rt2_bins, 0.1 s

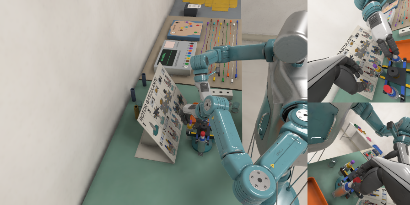R 399 49 172, -4 7 -100, -30 95 8, 11, tips 15 33 124, 24 59 125, 6 60 125. L 451 183 212, 4 -2 -100, -84 53 -5, 23, tips 15 -28 124, 24 -66 125, 7 -66 125. Base. Camera 376 916 1020, 22 -70 -68, -97 -25 -6

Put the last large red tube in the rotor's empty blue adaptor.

0 128 128 124 128 128 128 255 128 128 128 128 128 128 128 128 128 128 128 128 128 128 128 194 128 128 128 128 128 128 128 128 128 128 128 128
